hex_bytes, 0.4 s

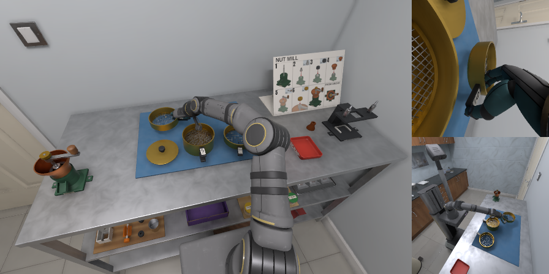R -111 568 664, 6 80 59, -99 0 10, 45, tips 11 11 104, 19 67 105, 4 69 105. Base. Head -13 46. Camera 648, 0 73 69, 100 0 0

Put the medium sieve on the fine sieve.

8BA69D5BBA1D7F6AB9A15800800800800800800800800800800800800800800
